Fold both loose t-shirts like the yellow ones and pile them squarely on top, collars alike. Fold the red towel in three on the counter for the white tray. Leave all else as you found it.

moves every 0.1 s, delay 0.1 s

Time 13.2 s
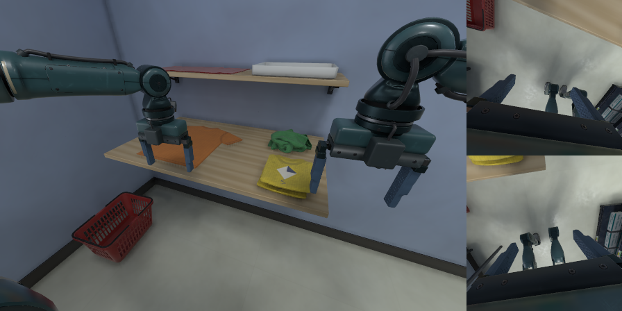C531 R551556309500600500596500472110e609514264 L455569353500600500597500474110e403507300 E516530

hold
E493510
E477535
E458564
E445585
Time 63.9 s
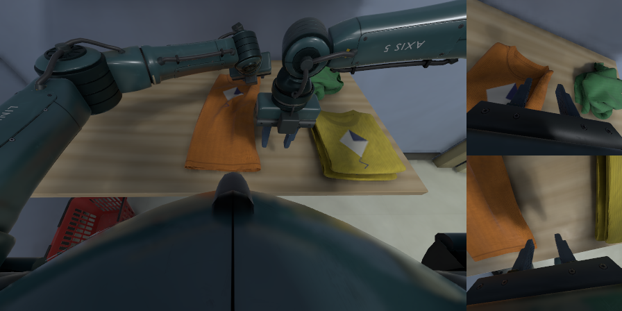C556 R525585318499600500600501494041e597516301 L514586390518570569598480495048e440541314 E500555

R504495510499515503503 L481494489497514510500
R504495511499516503500e505497496 L481494488497514510500
R503496512499515503500 L481495488497514509500
R503497511499515503500 L481496488497515508500
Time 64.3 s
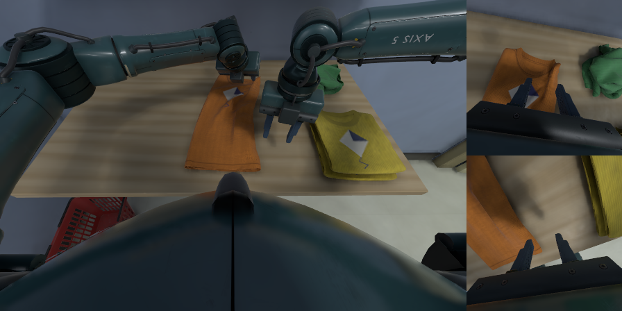C556 R526584322495600500596505473044e599516300 L506583385521576562597493477048e430537313 E500555

R503497511499516503500 L481496488497515508500
R502497511499516502500 L481496488497515508500
R502497512499516502500 L481497488498515508500
R501498511498515503500 L481498488498515508500
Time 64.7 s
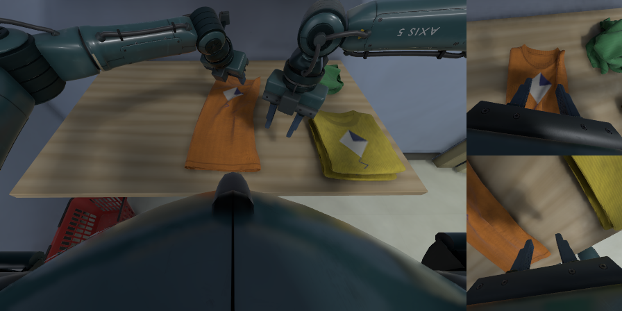C556 R528582327491600500587508452044e601516299 L498581380524581554590502456048e421534311 E500555

R502499512498515503500 L481498488498515507500e481493493
R501500512498515503500 L481499489498515507500e481493492
R500500512498516502500 L481500488498516507500
R500499512498516502500e498498501 L482500488498516506500
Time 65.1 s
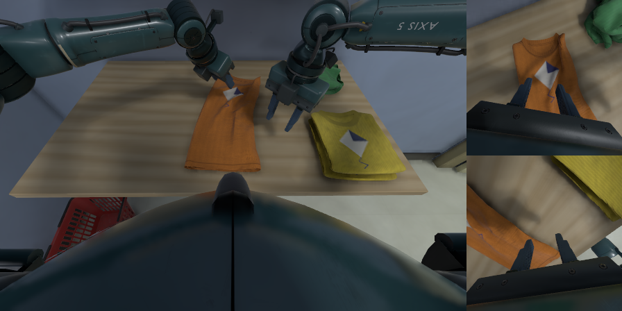C556 R528581332487599499574509433044e601517299 L490580375527585545577510437048e413531308 E500555

R500500512498516503503e498497501 L482500489498516505500
R500500512498516503500 L481501489498516505500
R500501512497516503500 L482502488498516505500
R500501512497515503500 L482501488497516505500
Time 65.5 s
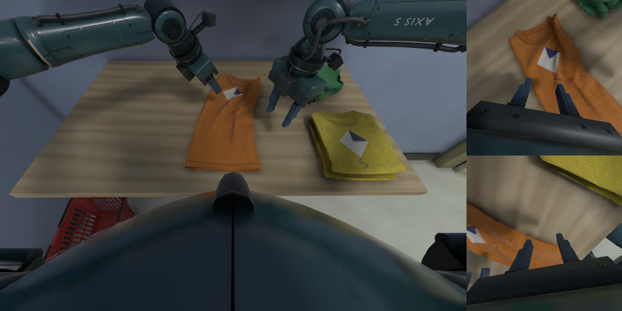C556 R528582337483599499555509417047e601517299 L482581370530588536559513420048e406531305 E500555

R500501512497515504500 L482502488497516505500
R500501512496516504500 L481502489497516504500
R500502513496516504500 L482503489497517504500
R500502513496516504500 L482503489497517503500
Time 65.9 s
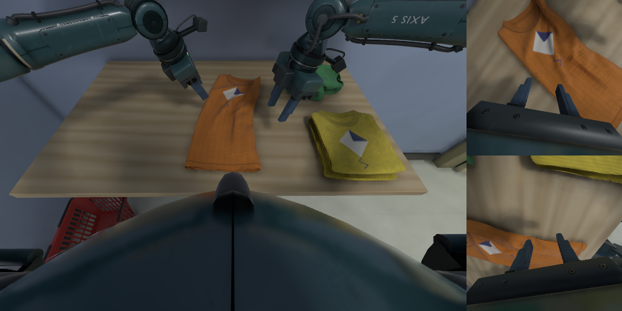C556 R528582342478597499534507406047e600519300 L475581364531592525537512408048e401532301 E500555

R500502512496516504500 L482504488497517503500
R500502512496516504500 L482504489496517503500
R500503513496515504500 L483504489496517503500
R500503512496514504500 L484504490497515502500
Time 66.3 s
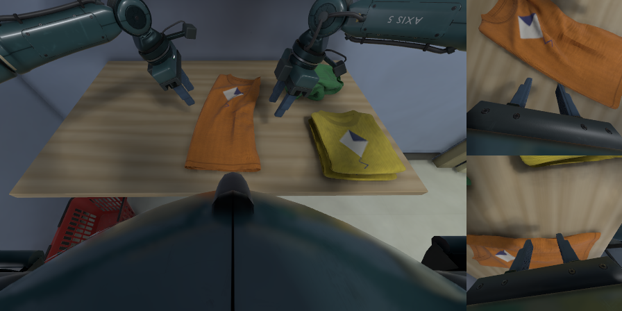C556 R528583348472596499511502401047e600521300 L467583359532594512512508401048e397533299 E500555

R500502510497512503500e499503501 L486504491497513502500e495499497
R500502507498509503500e499500501 L489503493498510501500
R501502505498507502500 L493502496499507501500
R500501503 L497501498499504500500
